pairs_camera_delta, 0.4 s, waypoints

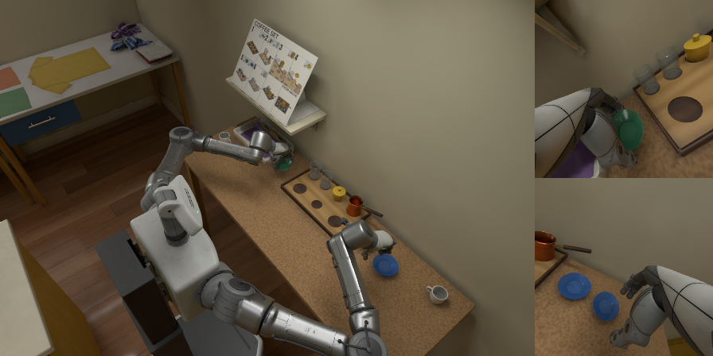R 388 264 1376, 6 66 75, 92 -32 21, 69, tips 12 8 134, 26 93 136, 7 93 135, -11 43 71. L 73 -61 1801, 3 66 75, -81 46 -37, 64, tips 12 -10 134, 26 -92 135, 6 -89 136, -11 -47 60. Base. Camera 1360, -1 -68 -74

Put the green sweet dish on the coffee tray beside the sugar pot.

R: position x=+0 y=+0 z=+0 grip=+1 thumb thumb_x=+0 thumb_y=+0 thumb_z=+0 index index_x=+0 index_y=-1 index_z=+0 middle middle_x=+0 middle_y=+0 middle_z=+0 ring ring_x=+0 ring_y=+1 ring_z=-1 | L: position x=+24 y=+31 z=-35 rotation rx=+0.1 ry=+3.4 rz=+4.0 grip=-15 thumb thumb_x=-1 thumb_y=-12 thumb_z=-1 index index_x=-1 index_y=+8 index_z=+0 middle middle_x=+1 middle_y=+2 middle_z=-1 ring ring_x=+0 ring_y=+1 ring_z=+0 | base forward=+0 left=+0 turn_left=+0.0
